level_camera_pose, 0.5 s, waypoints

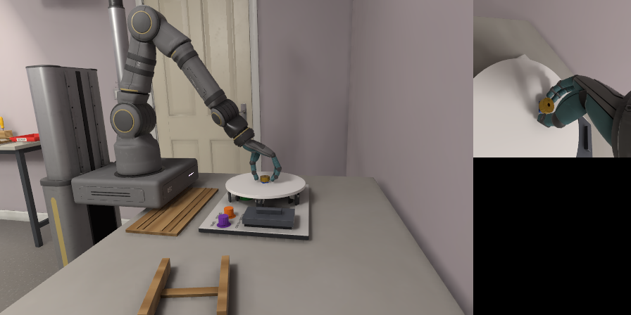R 70 245 816, 0 100 -1, 97 0 -25, 34, tips 13 15 104, 20 62 105, 6 62 105. Base. Camera 319, -1 22 98, 100 5 0
R518561454500600499597500475034t500500500i500500500m500500500 B500500500

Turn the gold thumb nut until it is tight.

R518561454500600500598500520034
